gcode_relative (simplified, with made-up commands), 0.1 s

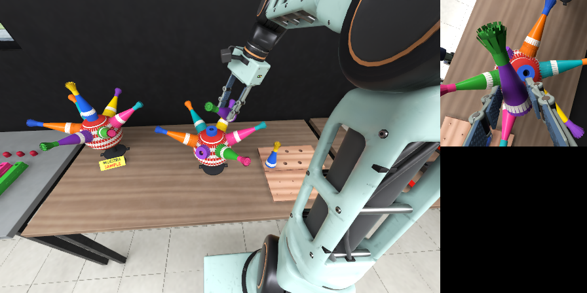R 482 69 353, 7 35 -93, 81 53 26, 42. Base. Camera 1 129 661, 70 -5 -71, -7 -100 0

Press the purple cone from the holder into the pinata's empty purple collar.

G91 G1 X-11.8 Y18.9 Z-10.0 A-2.4 B-0.2 C2.5 S40.4
